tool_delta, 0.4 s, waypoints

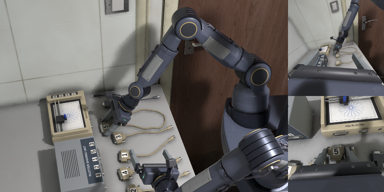R -123 1449 1252, -58 80 -13, -23 0 97, 61. L 39 1238 954, -32 17 93, 91 32 25, 110. Camera 1468, 1 71 70, 100 -2 0

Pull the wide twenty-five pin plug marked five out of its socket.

R524501441500500500519 L500500500500500500500
